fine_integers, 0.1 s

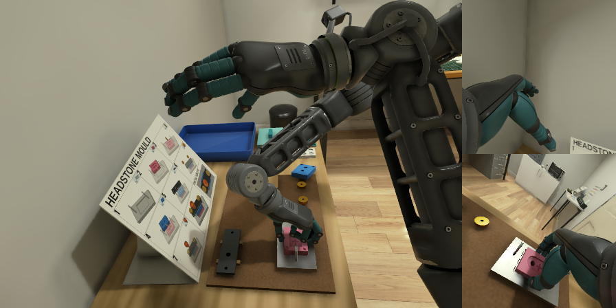R 444 -125 861, 1 0 -100, -100 2 -1, 51, tips 15 13 124, 23 79 125, 7 79 125, -10 43 56. L 559 30 1296, 81 -15 -57, -52 -64 -57, 96, tips 15 12 123, 21 -106 124, 4 -106 125, -13 -107 122. Camera 465 371 1435, 18 -83 -53, -98 -14 -13
44410,-12513,86107,-22029,22367,-84,5054,1466,1318,12434,2347,7853,12525,652,7890,12502,-1020,4251,5624,55861,2978,129631,-22895,11778,-12868,9600,1504,1199,12309,2111,-10567,12423,396,-10620,12530,-1255,-10689,12155

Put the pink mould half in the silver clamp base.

44346,-12580,86007,-21983,22397,-84,3605,1604,3510,12091,2246,6804,12395,582,6824,12247,-1018,4254,5617,55868,3011,129637,-22896,11778,-12864,9600,1504,1197,12309,2111,-10564,12424,396,-10617,12530,-1255,-10688,12155
